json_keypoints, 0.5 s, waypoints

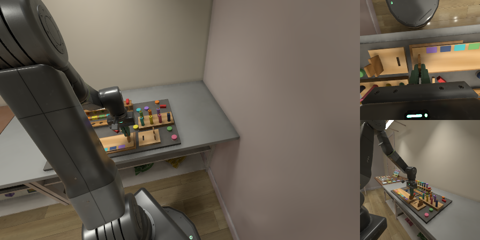R 395 -223 84, 0 0 -100, 55 83 0, 5. Base. Camera -114 -60 654, 48 -51 -71, -73 -68 0
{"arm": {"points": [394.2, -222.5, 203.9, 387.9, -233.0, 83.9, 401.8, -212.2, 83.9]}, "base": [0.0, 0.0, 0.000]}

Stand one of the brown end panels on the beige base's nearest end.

{"arm": {"points": [393.3, -222.2, 186.5, 388.3, -230.5, 66.5, 399.4, -213.9, 66.5]}, "base": [-0.1, -0.1, 0.000]}
